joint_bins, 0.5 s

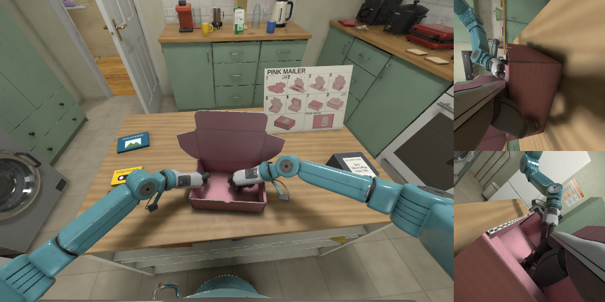R joints 56 35 -79 89 98 -33 -64, 450 -35 817, 16 26 -95, -2 96 27, 0, tips 12 43 121, 23 47 125, 4 50 126. L joints 21 35 -38 105 53 -39 -74, 487 111 833, 68 -8 -73, 5 100 -6, 16, tips 15 -34 124, 21 -66 126, 5 -65 126. Torso joints 326. Base. Head 0 49. Camera 139 0 1379, 66 0 -75, 0 -100 0

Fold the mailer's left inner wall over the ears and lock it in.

128 128 128 128 128 128 128 0 128 128 128 128 128 128 128 128 128 129 129 126 126 132 132 122 0 131 103 116 127 145 122 128 138 124 128 128 128 128 128 128
